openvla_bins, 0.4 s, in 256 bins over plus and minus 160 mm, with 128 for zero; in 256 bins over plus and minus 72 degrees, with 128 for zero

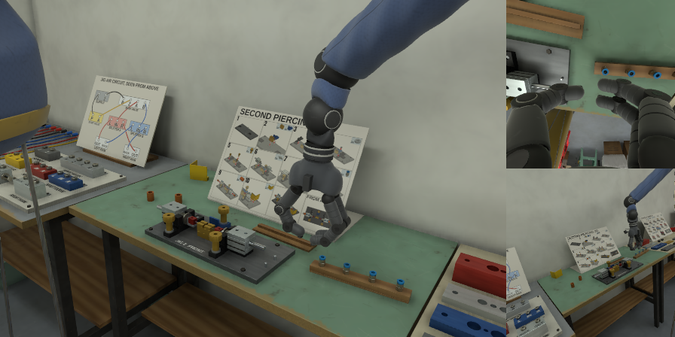R 117 148 889, -7 95 31, 86 21 -46, 19, tips 0 -22 158, 15 20 160, -15 20 160. Base. Camera 521, 2 -94 -34

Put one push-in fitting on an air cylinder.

205 145 89 128 171 141 32 128 128 128 128 128 128 128 128 128 128 128 128
